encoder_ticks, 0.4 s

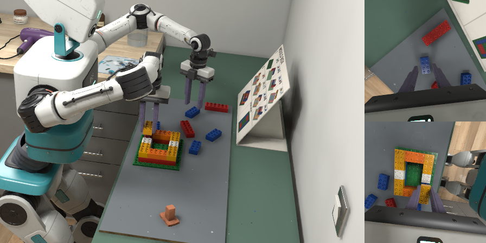R joints 117 5 -101 101 -64 77 1, 340 47 83, 0 0 -100, -100 0 0, 30. L joints 116 54 -115 94 -76 85 97, 486 320 60, 0 0 -100, 87 -49 0, 48. Torso joints 288. Base. Camera 517 -1508 1024, -3 87 -50, 99 9 9
3384,2102,894,3202,1319,2923,2057,30,3364,2660,737,3116,1188,3015,3153,48,288,0,0,2048

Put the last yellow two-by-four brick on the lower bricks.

3379,2103,890,3206,1313,2918,2058,20,3364,2661,737,3116,1188,3015,3153,48,288,0,0,2048
